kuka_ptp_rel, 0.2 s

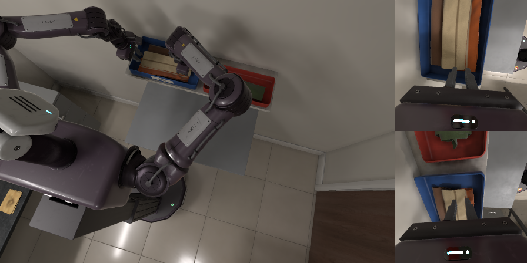R joints 118 31 -124 94 -60 13 -118, 575 -150 1185, 21 8 -97, -98 0 -21, 20. L joints 113 28 -118 92 -56 13 66, 574 82 1185, 21 -20 -96, -98 0 -21, 20. Torso joints 929. Base. Camera 62 -351 2041, 27 8 -96, 28 -96 0

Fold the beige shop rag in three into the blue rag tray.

R: PTP_REL {A1 2.75, A2 1.53, A3 0.97, A4 3.32, A5 -1.99, A6 0.12, A7 1.26}
L: PTP_REL {A1 3.36, A2 1.24, A3 0.06, A4 3.59, A5 -0.97, A6 0.71, A7 2.09}
SET_torso({t1 -0.9})
